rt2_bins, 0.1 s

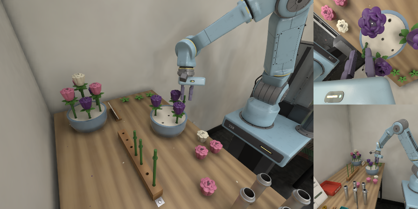R 475 -146 166, 20 29 -94, 82 -57 0, 22. Base. Camera 870 260 482, -45 -71 -54, -85 52 3

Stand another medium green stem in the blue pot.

0 130 127 134 128 128 128 179 128 128 128
